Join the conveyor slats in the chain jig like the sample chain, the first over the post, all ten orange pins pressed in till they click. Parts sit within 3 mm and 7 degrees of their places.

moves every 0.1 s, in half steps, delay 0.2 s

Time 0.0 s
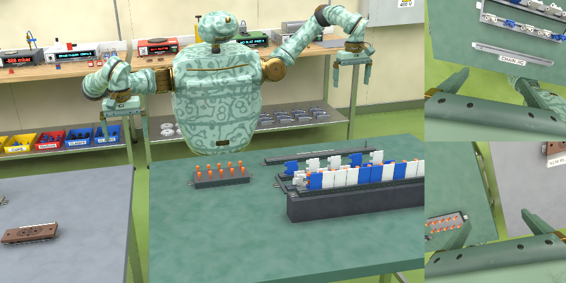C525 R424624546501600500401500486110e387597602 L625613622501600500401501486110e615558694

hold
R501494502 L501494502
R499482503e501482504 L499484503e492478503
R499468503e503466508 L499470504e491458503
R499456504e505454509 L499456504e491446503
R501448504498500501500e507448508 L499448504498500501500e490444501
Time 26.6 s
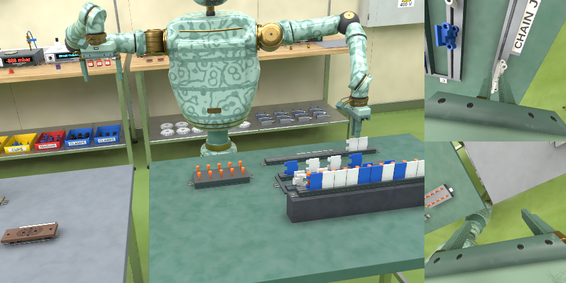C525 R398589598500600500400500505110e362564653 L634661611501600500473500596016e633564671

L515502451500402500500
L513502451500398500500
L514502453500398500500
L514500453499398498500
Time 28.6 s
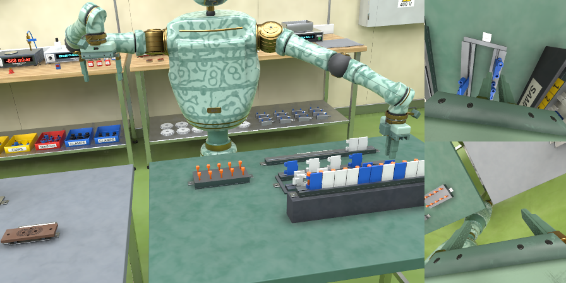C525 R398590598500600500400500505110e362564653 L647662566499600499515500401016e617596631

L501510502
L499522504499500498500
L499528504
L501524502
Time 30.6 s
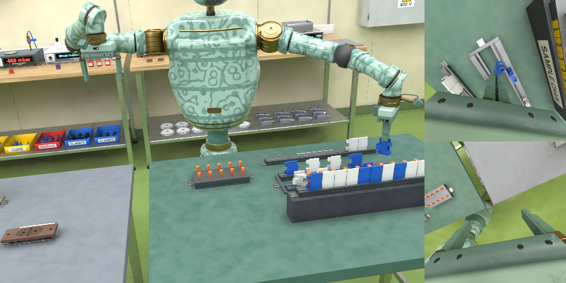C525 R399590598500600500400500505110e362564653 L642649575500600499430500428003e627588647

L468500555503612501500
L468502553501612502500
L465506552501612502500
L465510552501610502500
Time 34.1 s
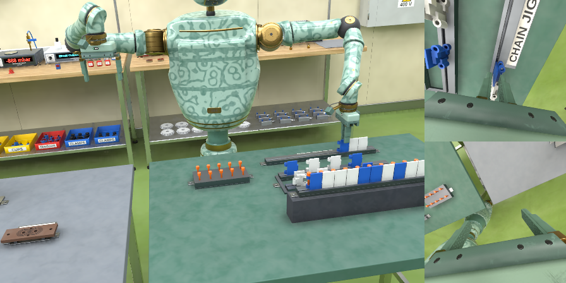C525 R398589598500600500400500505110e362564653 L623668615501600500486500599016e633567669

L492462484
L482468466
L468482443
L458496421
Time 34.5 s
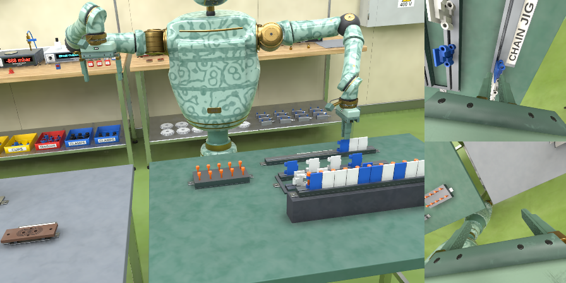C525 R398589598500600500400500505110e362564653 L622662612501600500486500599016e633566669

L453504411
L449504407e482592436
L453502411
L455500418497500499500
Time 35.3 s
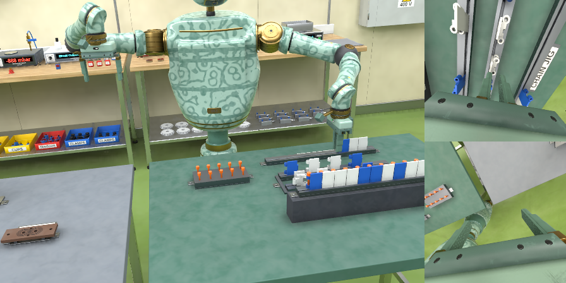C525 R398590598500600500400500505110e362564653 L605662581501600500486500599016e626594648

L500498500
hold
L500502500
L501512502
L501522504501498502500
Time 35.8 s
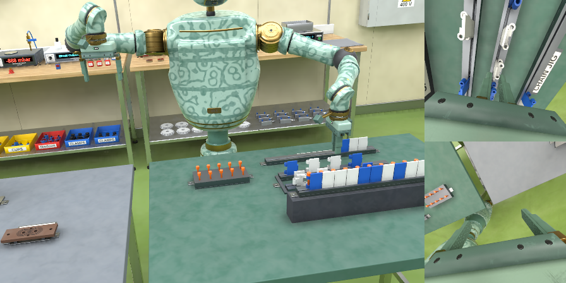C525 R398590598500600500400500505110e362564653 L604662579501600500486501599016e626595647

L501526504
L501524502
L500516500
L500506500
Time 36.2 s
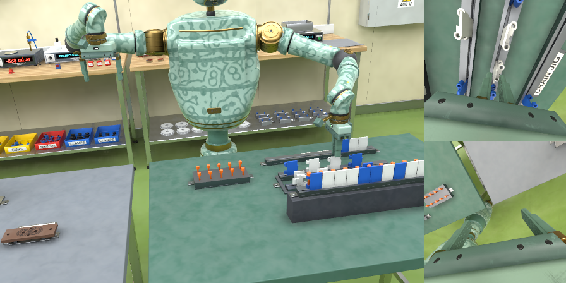C525 R398590598500600500400500505110e362564653 L604667580500600500485500599016e625597647

hold
hold
L500500500498500501484
hold
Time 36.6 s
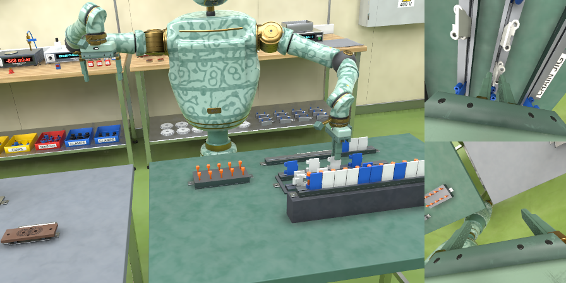C525 R398589598500600500400500505110e362564653 L604668579500600500485500599016e625597647

hold
hold
L501490502
L501472502
L501464515
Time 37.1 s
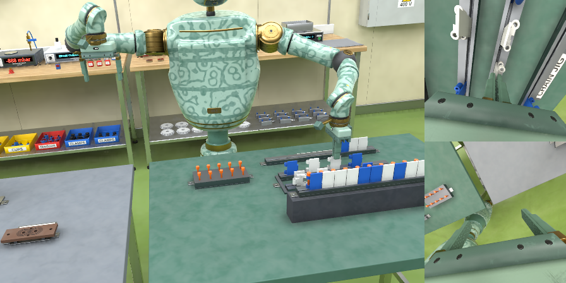C525 R398590598500600500400500505110e362564653 L604668579500600499485501599003e625597647

L500470538
L506484566
L514494590502500499500
L520500603
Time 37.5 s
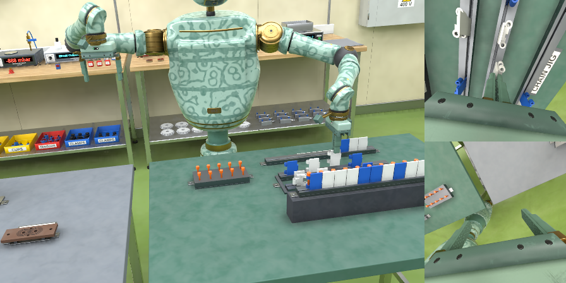C525 R398590598500600500400500505110e362564653 L604662584500600498485502599003e629590653

L521506605
L515510592
L509510569
L504506543
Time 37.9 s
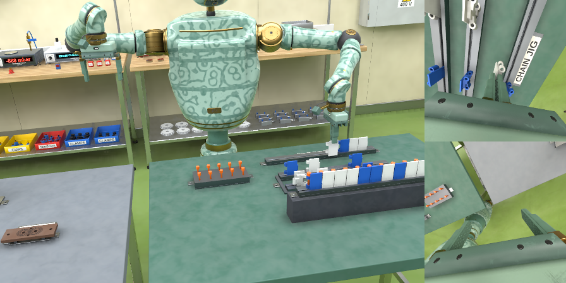C525 R399589598500600500400500505110e362564653 L608663605501600499485501599003e633574666

L502502518
hold
L500500500
hold
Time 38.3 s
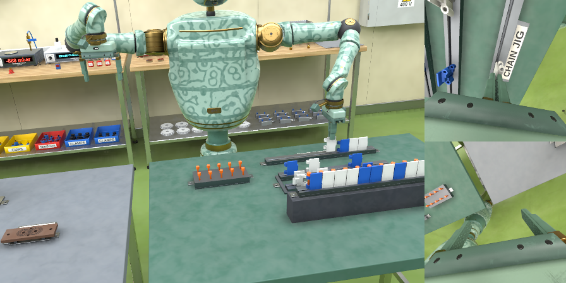C525 R398590598500600500400500505110e362564653 L609664613501600499485501599003e634570668

hold
L500508500
L501516502
L503520501501502502500
L503518501
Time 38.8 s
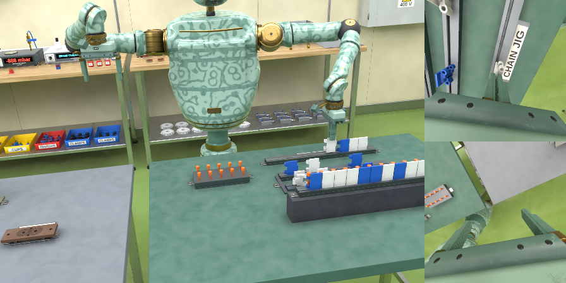C525 R398589598500600500400500505110e362564653 L609666613500600500485501599003e634571668

L509512501500500500500
L516504503
L523500505
L523500505
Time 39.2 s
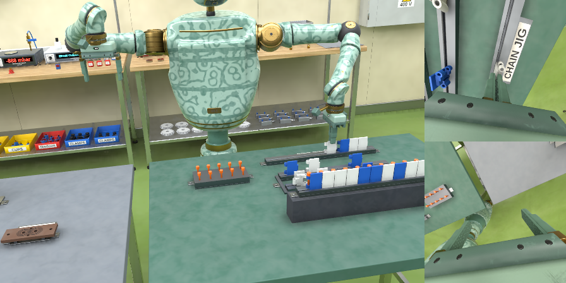C525 R398590598500600500400500505110e362564653 L611668613500600500486500599003e634572667

L513502502
L504502501500500500513
hold
L500500500
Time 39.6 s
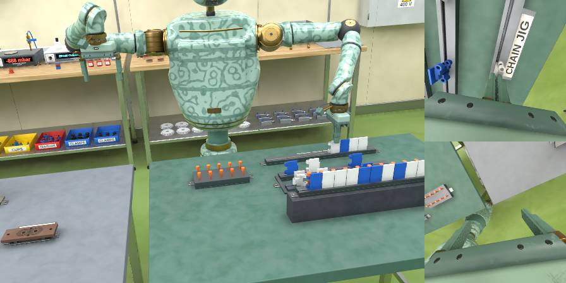C525 R398590598500600500400500505110e362564653 L613668613500600500486500599016e634570668

hold
hold
hold
L500498500
L500496500
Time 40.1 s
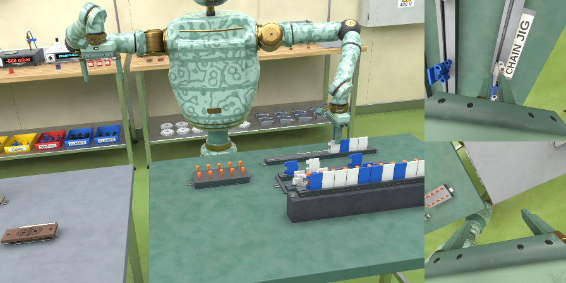C525 R398589598500600500400500505110e362564653 L613668613500600500486500599016e634570668

L500482500
L501466497
L508464480
L515472457
L524486428
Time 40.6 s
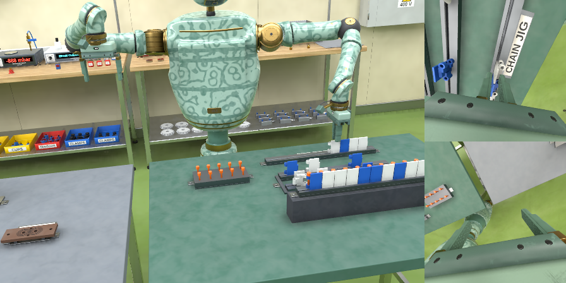C525 R398589598500600500400500505110e362564653 L614663612500600499486501599016e633568669

L532500407
L535504399
L533504404
L525502426
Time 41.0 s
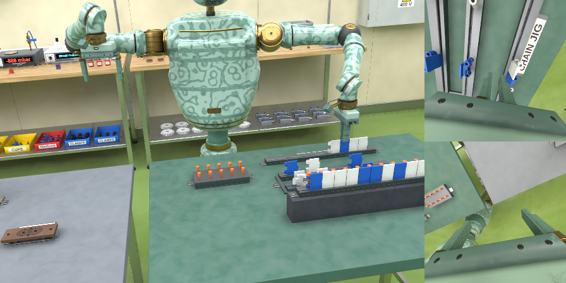C525 R399589598500600500400500505110e362564653 L619662597500600500485500599016e632581661

L517502450
L509500476
L504500492
hold
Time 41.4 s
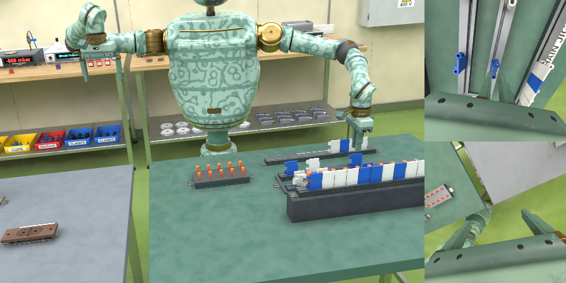C525 R398590598500600500400500505110e362564653 L624662583499600500485500599016e629591653

L500500500
hold
hold
L501512502
L501522502
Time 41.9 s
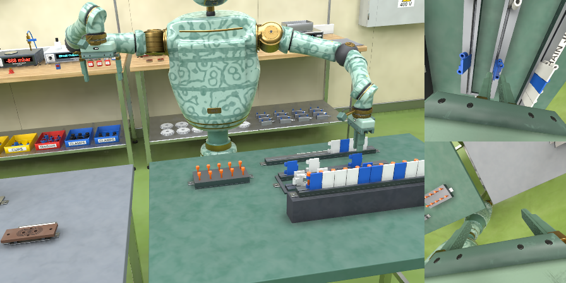C525 R398590598500600500400500505110e362564653 L624662582500600500485500599016e629591653

L501528502
L500524500
L500514500
L500506500
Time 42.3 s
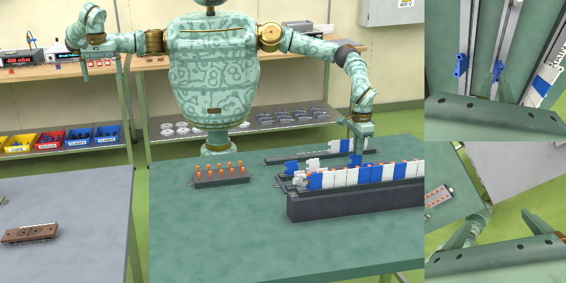C525 R398590598500600500400500505110e362564653 L624667582500600500485500599016e628593652

hold
hold
L498500501499500498484
hold
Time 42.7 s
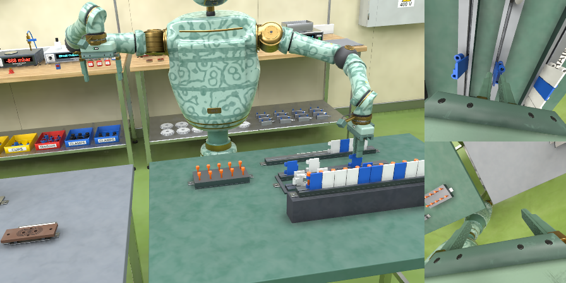C525 R398589598500600500400500505110e362564653 L624668582500600500485500599015e628593652

L501498502
hold
L501496502
L500484500
L499472503
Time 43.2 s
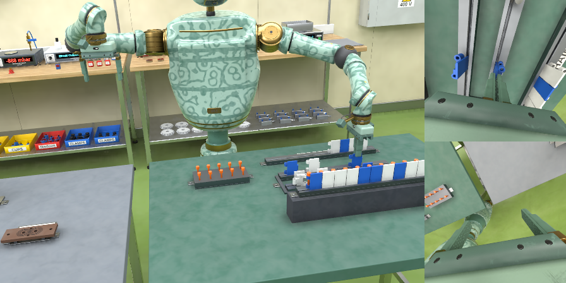C525 R398590598500600500400500505110e362564653 L624668582501600499485501599003e628593652

L491468516
L482472534
L463484553
L445494567501500502500
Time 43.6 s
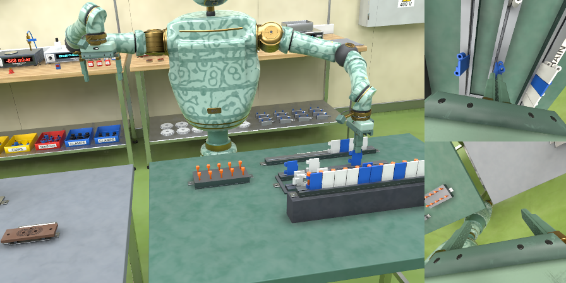C525 R398590598500600500400500505110e362564653 L623662586501600499485501599003e630588655

L427500565
L414502559
L424506562
L441510569
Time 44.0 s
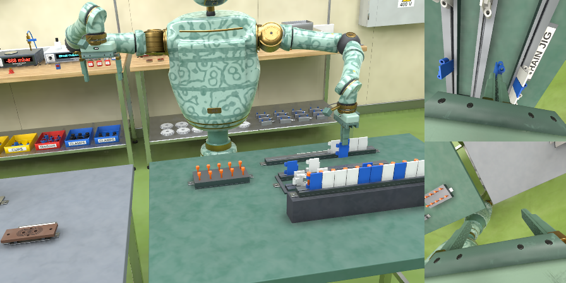C525 R398589598500600500400500505110e362564653 L608662598501600499485501599003e632581662

L466510560
L481506544
L491504524
hold
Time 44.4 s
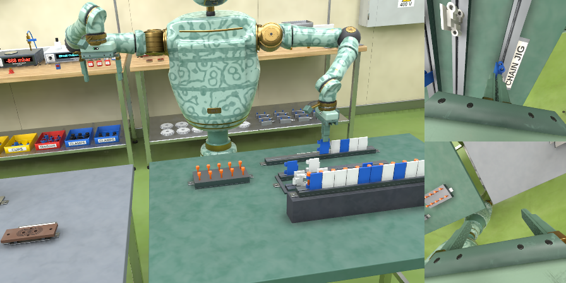C525 R398589598500600500400500505110e362564653 L600664609501600499486501599003e633575665

hold
hold
L500508500
L500516500
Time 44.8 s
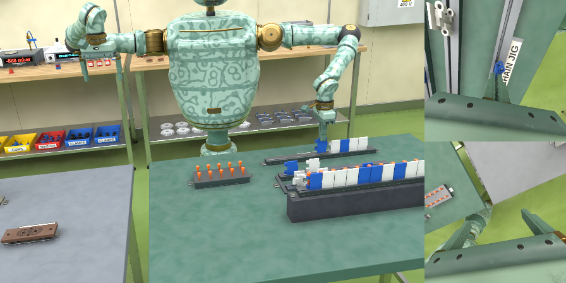C525 R398589598500600500400500505110e362564653 L599664611500600499486501599003e633575665

L500520500
L504518501
L510512503
L516504503
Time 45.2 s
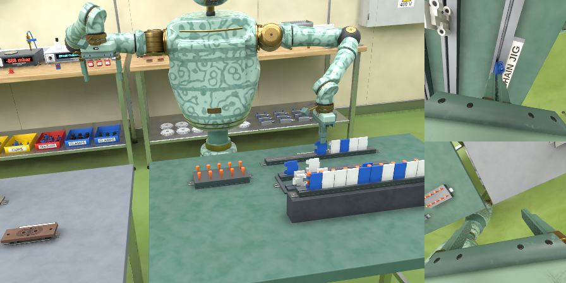C525 R398590598500600500400500505110e362564653 L600668611500600499485501599003e633577665

L520500504
L522500503
L516502503
L504502501500500500513
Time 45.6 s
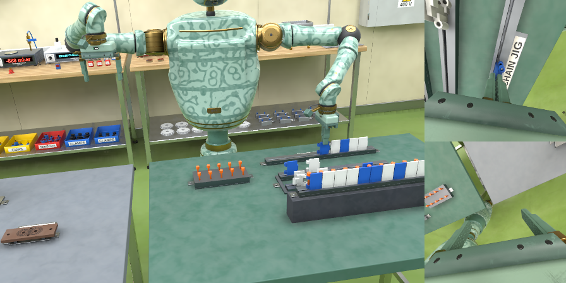C525 R398589598500600500400500505110e362564653 L604668612500600499486501599003e633575665

L501500502
hold
L500498500
hold
hold
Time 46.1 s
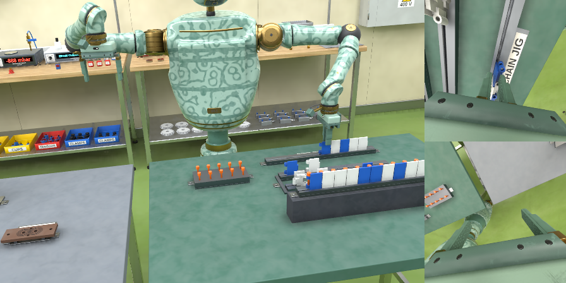C525 R398589598500600500400500505110e362564653 L604668612500600499486501599016e633575666

hold
L500482500
L501468497500498500500
L509462482500488500500
L516470467500474500500
L522484454500444500500
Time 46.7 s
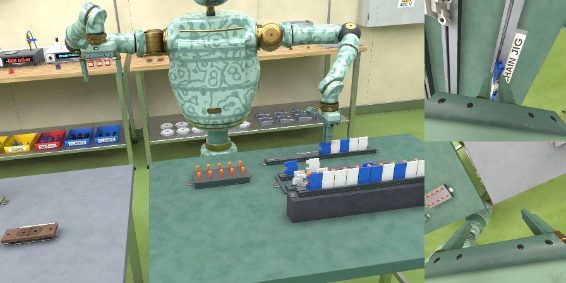C525 R398589598500600500400500505110e362564653 L605663610501600499482501598016e633572666

L523496450500416500500
L522500452500402500500
L522500454500398500500
L521500455500398500500
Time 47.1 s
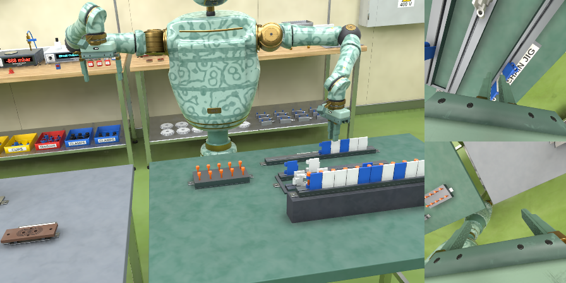C525 R399590598500600500400500505110e362564653 L609661600500600500434500575016e633578663

L522502452500398500500
L522502454500398500500e490528472
L522500454500396500500
L521500455500398500500
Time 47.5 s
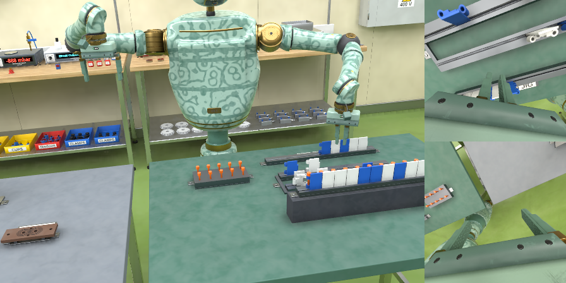C525 R398589598500600500400500505110e362564653 L613662592499600500402499520016e631586658

L521502455500398500500
L522500452499398498500
L522500452499398498500
L521500455500398500500
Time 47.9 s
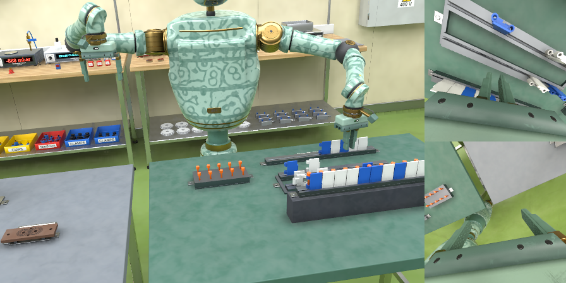C525 R398590598500600500400500505110e362564653 L618662582499600500415499448016e628591651

L522500454500398500500
L524500452499400498500
L523500450499406498500
L521500455499432498500
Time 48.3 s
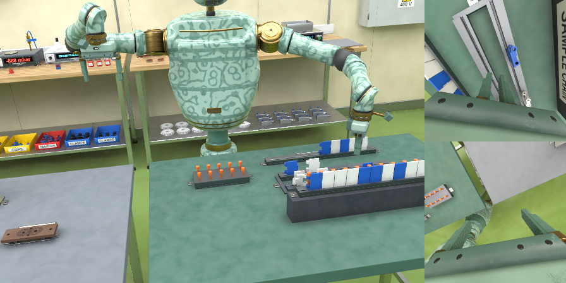C525 R398589598500600500400500505110e362564653 L623662571499600500482499402016e624595643

L517500463499462498500
L510500480499486498500
hold
hold
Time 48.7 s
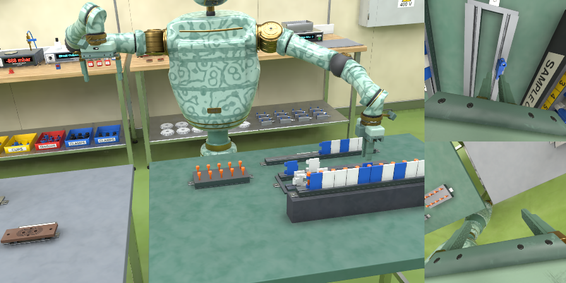C525 R398590598500600500400500505110e362564653 L627662563499600500515500401016e619597635

hold
L502510499
L502522499
L501528502
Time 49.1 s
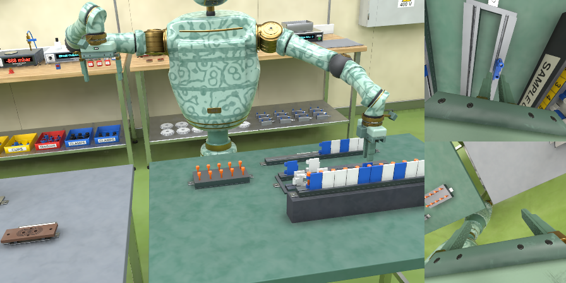C525 R398589598500600500400500505110e362564653 L627663563500600499515499401016e619598635

L501524502
L500514500
L498506501498500501484
hold
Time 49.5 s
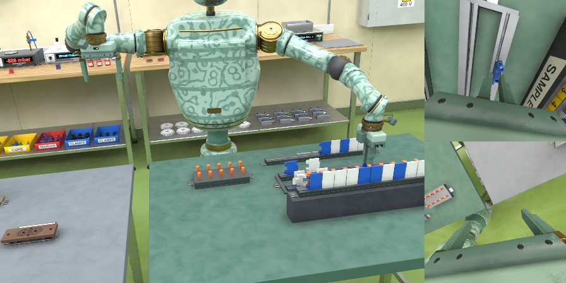C525 R399589598500600500400500505110e362564653 L627668563500600499515500401016e617600634

hold
hold
L500496500
L500482500
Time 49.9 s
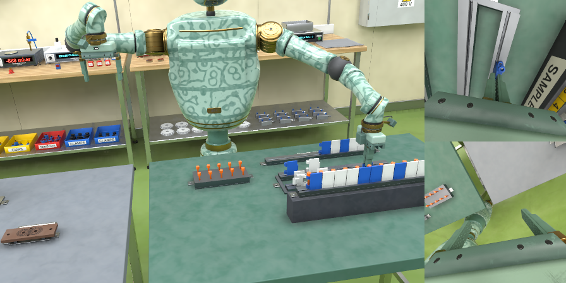C525 R398589598500600500400500505110e362564653 L627668564499600499515499401003e618600635

L500460500500504500500
L499432503500524500500
L494416508500548500500
L482428523500578500500
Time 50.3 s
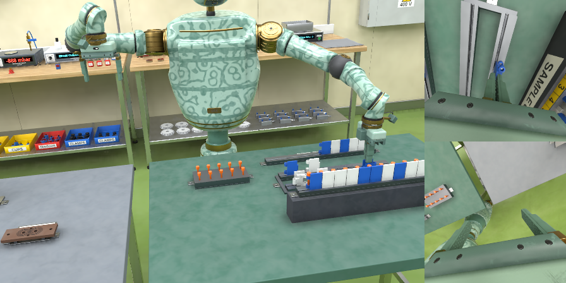C525 R398590598500600500400500505110e362564653 L627658564500600499504499400003e620597636

L472450535500600500500
L465476546502610499500
L461492552502612499500
L459498554501610502500
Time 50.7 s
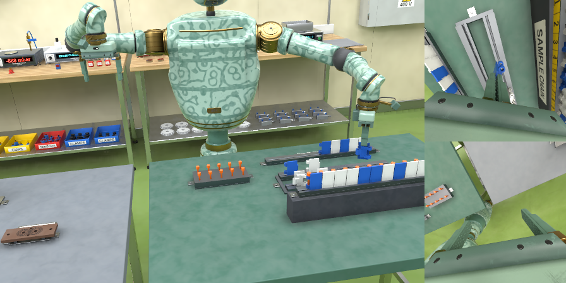C525 R398590598500600500400500505110e362564653 L622649570500600499446499416003e625592643

L457500555501610502500
L457500555503612501500
L457502553502612499500
L456506551500612500500
